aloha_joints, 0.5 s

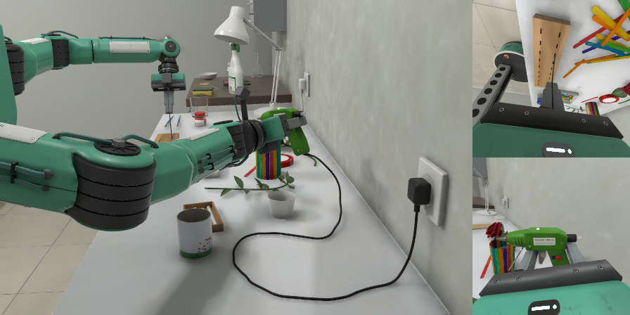R joints 76 4 -92 75 157 26 80, 735 241 181, 68 73 -3, 68 -63 37, 55. L joints 81 98 -85 75 119 -96 -111, 375 715 129, 2 -48 -87, 100 4 0, 1. Torso joints 522. Base. Camera 636 -801 438, -3 95 -30, 100 2 -4
[1.413, 1.708, -1.490, 1.306, 2.083, -1.680, -1.931, 0.01, 1.325, 0.067, -1.603, 1.310, 2.736, 0.448, 1.398, 0.50, 0.522, 0.000, 0.000, 0.000]

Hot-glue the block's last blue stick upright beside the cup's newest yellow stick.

[1.436, 1.701, -1.429, 1.271, 2.093, -1.772, -1.912, 0.00, 1.325, 0.068, -1.603, 1.311, 2.736, 0.448, 1.398, 0.50, 0.522, 0.000, 0.000, 0.000]
